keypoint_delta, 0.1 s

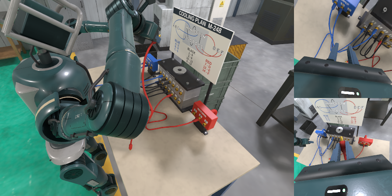R 32 246 612, 50 60 63, 78 0 -62, 16. L -111 518 1029, 27 92 29, 71 1 -70, 28. Base. Camera 808, 0 67 75, 100 -1 0

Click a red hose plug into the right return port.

R506506506528503477500503494 L500500500
